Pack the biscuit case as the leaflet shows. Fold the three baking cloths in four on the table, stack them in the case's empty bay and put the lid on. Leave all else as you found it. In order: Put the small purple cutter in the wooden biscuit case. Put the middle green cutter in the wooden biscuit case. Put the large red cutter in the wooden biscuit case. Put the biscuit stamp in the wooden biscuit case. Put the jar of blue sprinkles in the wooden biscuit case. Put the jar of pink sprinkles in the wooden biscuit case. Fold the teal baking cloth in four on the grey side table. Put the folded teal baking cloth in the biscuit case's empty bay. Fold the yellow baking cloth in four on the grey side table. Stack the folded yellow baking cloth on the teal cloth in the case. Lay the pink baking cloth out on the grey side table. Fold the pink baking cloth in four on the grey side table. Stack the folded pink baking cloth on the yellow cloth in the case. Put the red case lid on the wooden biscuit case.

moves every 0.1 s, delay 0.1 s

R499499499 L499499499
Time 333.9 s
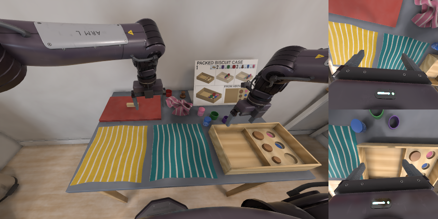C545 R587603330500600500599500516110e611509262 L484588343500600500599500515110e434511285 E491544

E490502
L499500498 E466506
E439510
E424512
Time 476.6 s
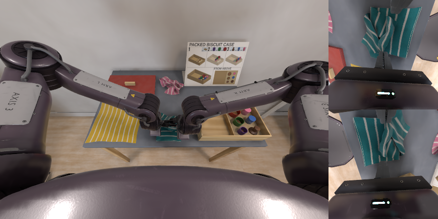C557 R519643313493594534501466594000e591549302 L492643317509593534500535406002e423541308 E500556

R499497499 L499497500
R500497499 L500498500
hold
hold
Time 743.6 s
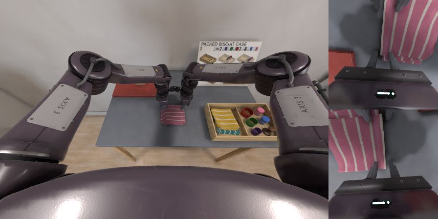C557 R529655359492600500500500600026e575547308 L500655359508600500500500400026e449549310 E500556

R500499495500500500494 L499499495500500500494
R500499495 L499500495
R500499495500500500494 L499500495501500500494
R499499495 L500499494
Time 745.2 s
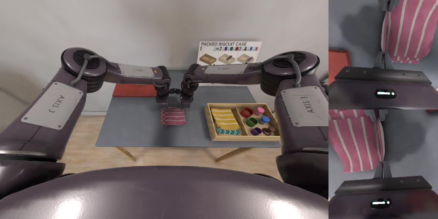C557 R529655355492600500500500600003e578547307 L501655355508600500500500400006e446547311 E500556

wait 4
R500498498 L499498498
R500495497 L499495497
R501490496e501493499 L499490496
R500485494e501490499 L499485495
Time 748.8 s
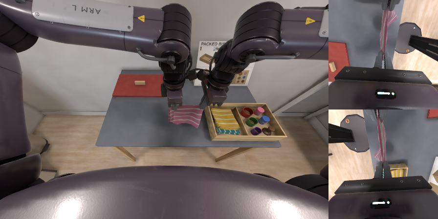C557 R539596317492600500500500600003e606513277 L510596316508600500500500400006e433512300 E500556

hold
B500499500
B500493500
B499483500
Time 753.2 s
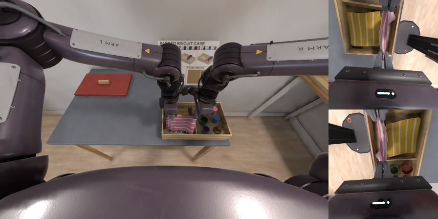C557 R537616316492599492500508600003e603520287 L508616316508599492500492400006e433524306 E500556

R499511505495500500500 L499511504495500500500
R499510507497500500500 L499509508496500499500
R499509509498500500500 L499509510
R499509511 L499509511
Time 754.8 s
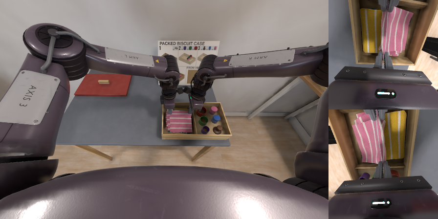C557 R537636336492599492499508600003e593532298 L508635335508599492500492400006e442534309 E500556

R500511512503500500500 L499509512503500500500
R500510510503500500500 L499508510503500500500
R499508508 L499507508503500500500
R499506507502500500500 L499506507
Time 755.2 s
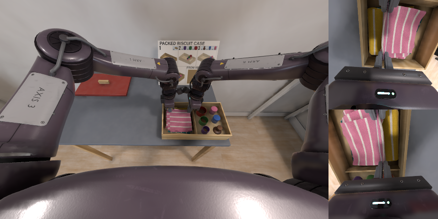C557 R537641341492600497500503600003e591535300 L508639341508600496500496400006e444537309 E500556

R499506506502500500500 L499506506502500500500e506502500
R499506506502500500500 L499505506
R500505505 L499504505501500500500
R500503503501500499500 L499503503
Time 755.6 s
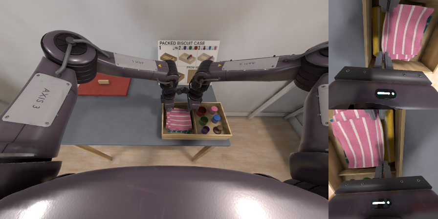C557 R537644344492600499500501600003e590537301 L508642344508600499500499400006e446538310 E500556

R499502502 L499501502501500500500
hold
hold
hold
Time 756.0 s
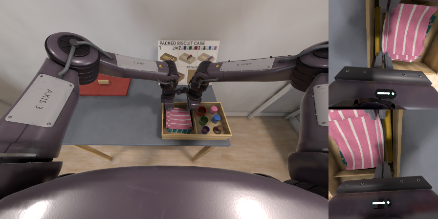C557 R537646346493600500500500600003e589538302 L508643346508600500500500400006e446538310 E500556

hold
R499498499500500500519 L499499499500500500516
R499498500 L499498500
R500498501 L499498501
R500498501 L499498501
R499497502 L499498501
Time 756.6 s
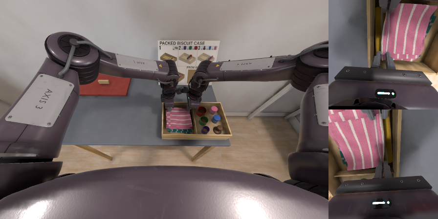C557 R537645346493600500500500600003e589537302 L508642346508600500500500400022e447538310 E500556

R499497502 L499497502
R499496501 L499495501
R499494499 L499494499
R499490498 L499491498
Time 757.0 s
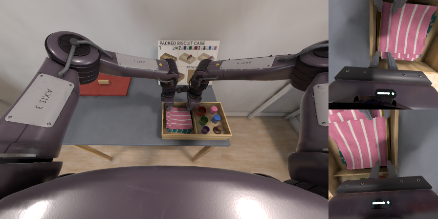C557 R537644347493600500500500600022e589537302 L508641347507600500500500400022e447538309 E500556

R499487498 L499487498
R499483498 L499483498
R499480497 L499480497
R499477496e502487496 L499478495
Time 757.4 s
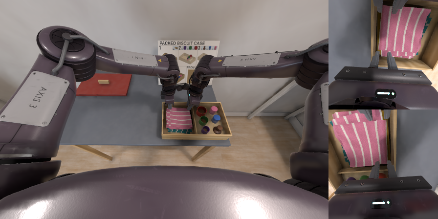C557 R537639347493600500500500600022e590535301 L508636347508600500500500400022e446535309 E500556

R499475495e503486495 L499475495
R500474493500500500500e504487494 L498475493
R499475492e503488494 L499475492
R499479492 L499478492
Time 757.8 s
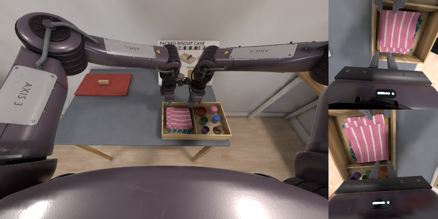C557 R537629345492600500500500600022e592529298 L508626345508600500500500400022e443529308 E500556

R499483493 L499483492
R499488494 L499489494
R499493495 L499494495
hold
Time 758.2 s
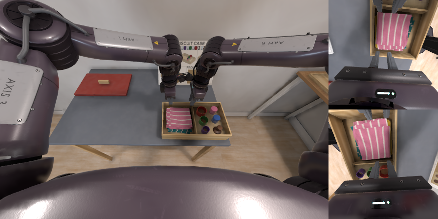C557 R537621342492600500500500600022e594525296 L508619342508600500500500400022e441525307 E500556

hold
L499499499
hold
R500499498 L498499499500500499534
R503499497 L493500500
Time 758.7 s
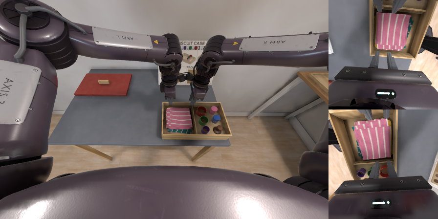C557 R537621342492600500500500600022e594525295 L508618342508600500500500400022e441524306 E500556

R507499496 L487502502500500500500
R513498494500500499500 L476503504500500501500e490498499
R520497492500500498500 L466505507500500502500
R523497491500500498500 L461505508
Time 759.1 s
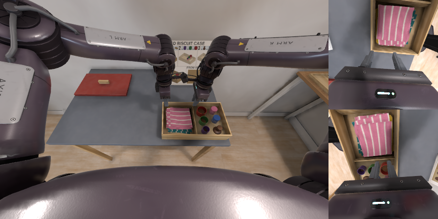C557 R541620340493600500500500600022e597525293 L501619344507600500500500400056e437524306 E500556

R524498490500500498500 L459506508500500502500
R524498491 L459506509
R525497491500500498500 L459506509500500502500
R525497490e511498488 L459506508500500502500e483500495
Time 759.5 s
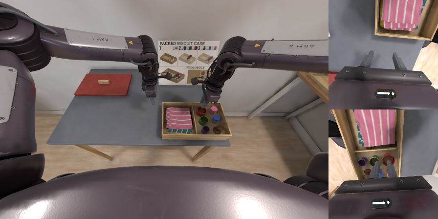C557 R553620337495600500500500600022e604525288 L483622348505600500500500400056e427524304 E500556

R524498490500500498500 L459506508e485499495
R524497490500500498500 L459506509501500502500
R524497491500500498500 L460505509e484508497
R522498492500500498500 L463505508500500502500e484512498
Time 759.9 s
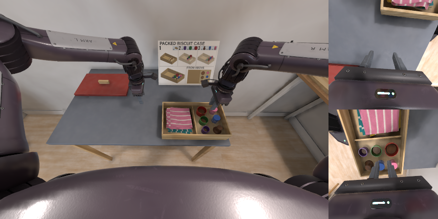C557 R564619333498600500500500600022e610525281 L465625353502600500500500400056e418524302 E500556

R518498493 L469505506
R513498494 L478503504
R508499496500500499500 L486502502
R504499498
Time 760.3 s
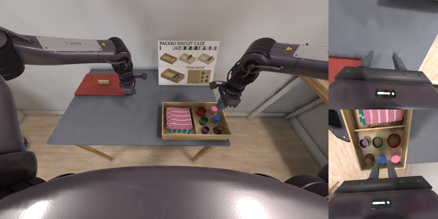C557 R571618331499600500500500600022e615526275 L454627355501600500500500400056e412527300 E500556

hold
hold
L499499499
hold
B503504500
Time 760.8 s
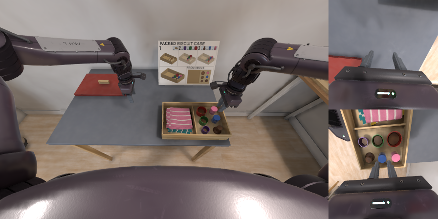C557 R572618331500600500500500600022e615526275 L453627356501600500500500400056e411528300 E500556

B509511500
L498500500500500500500 B516520499
B522528499
B527534500
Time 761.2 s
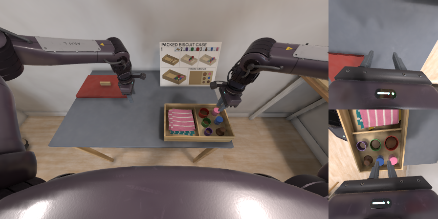C556 R571619331500600500500500600022e615526276 L452627356500600500500500400056e411528300 E500556

B532540500
L500499498 B536545500
B539548499
B540550499
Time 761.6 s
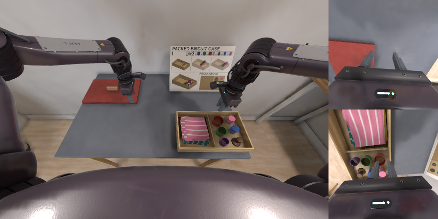C557 R571618331500600500500500600022e617526274 L452627356500600500500500400056e414528298 E500556

B541551499
B541552500
B540551500
B538548500
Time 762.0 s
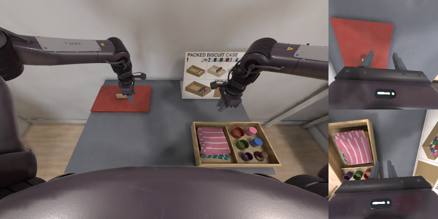C557 R572619331500600500500500600022e618526273 L453627356500600500500500400056e414528298 E500556

B535543499
B532538499
B527533499
B521527500
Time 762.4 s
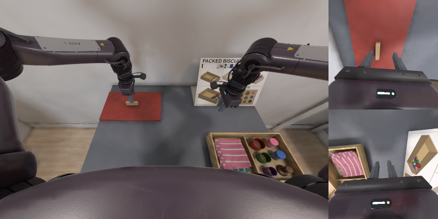C557 R572618330500600500500500600022e618526273 L453628355501600500500500400056e414527298 E500556

B515519500
B509511500
hold
hold
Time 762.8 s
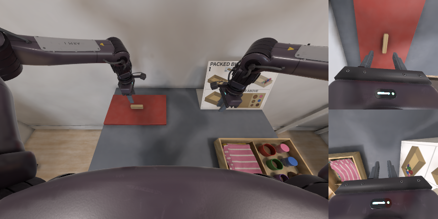C557 R572618330500600500500500600022e617526274 L453628355501600500500500400056e412527299 E500556

hold
hold
hold
hold
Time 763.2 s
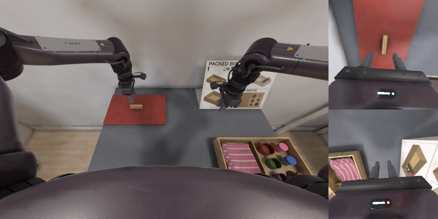C557 R571618331500600500500500600022e615526275 L453627356500600500500500400056e411527300 E500556

hold
hold
hold
hold
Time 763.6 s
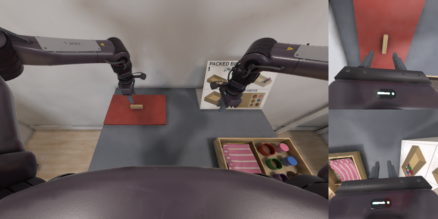C557 R572618331500600500500500600022e615526275 L453628356500600500500500400056e411527300 E500556

L500503499
L500509498500500500494e501511504
L501516497e502514505
L502522496
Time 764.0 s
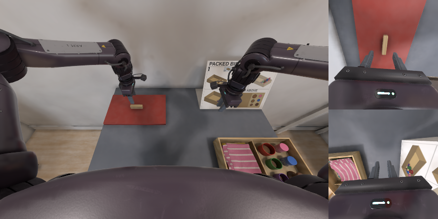C557 R572618331500600500500500600022e615526275 L453630355500600500500500400056e411529300 E500556

L502525496
L502525496500500500494
L501521498
L500516499500500500494
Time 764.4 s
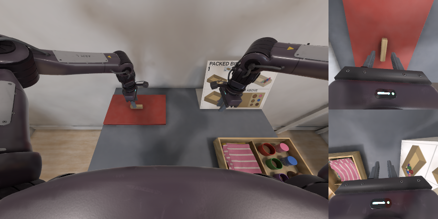C557 R572618331500600500500500600022e615526275 L454641354500600500500500400046e412535302 E500556

L500514499e500517503
L500514498501500500494e501517503
L499513499
L499510499
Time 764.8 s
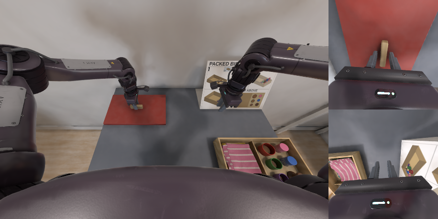C557 R572618331500600500500500600022e615526275 L454648354500600500500500400034e412541303 E500556

L500507499
L500504499
hold
hold
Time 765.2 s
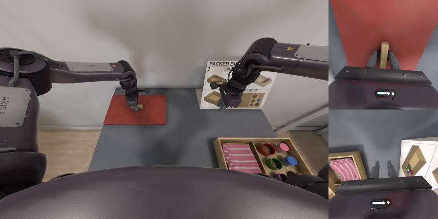C557 R572618331500600500500500600022e615526275 L454651354500600500500500400034e413543304 E500556

hold
L499499499500500500466
hold
hold
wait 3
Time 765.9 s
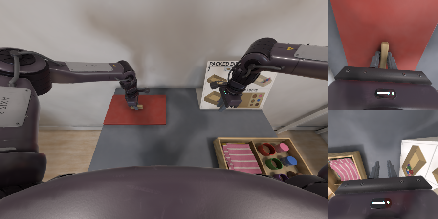C557 R572618331500600500500500600022e615526275 L454651354500600500500500400018e413543304 E500556

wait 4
L499498499
L499496499
L500491499
L500488498
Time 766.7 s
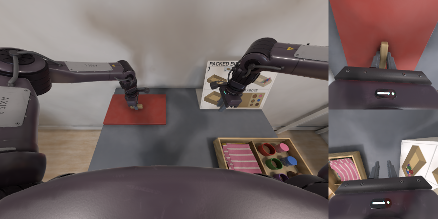C557 R572618331500600500500500600022e615526275 L454650354500600500500500400018e413543304 E500556

L500486498
L500484498
L499480498
L499475497
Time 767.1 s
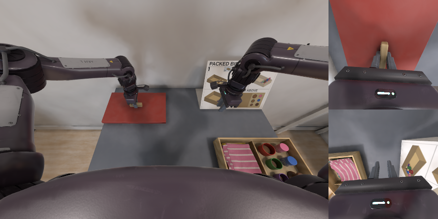C557 R572618330500600500500500600022e615526275 L454644354500600500500500400018e411540303 E500556

L500473495
L500473494
L499473495e499485496
L500473496
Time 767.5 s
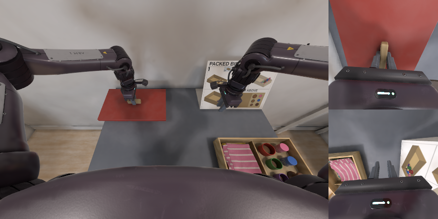C557 R572618331500600500500500600022e615526275 L454633352500600500500500400018e409535301 E500556

L500476495
L500479496
L499485496
L499490498
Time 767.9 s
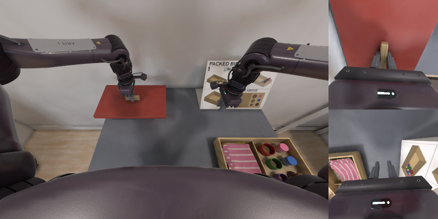C557 R572618331500600500500500600022e615526275 L454623351500600500500500400018e407529298 E500556

L499495498
hold
hold
hold
B499498500
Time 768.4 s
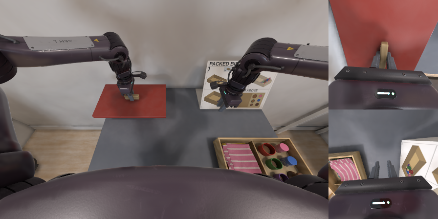C557 R572618331500600500500500600022e615526275 L454622351500600500500500400018e407528298 E500556

B496493500
B492486500
B488478500
B485471500
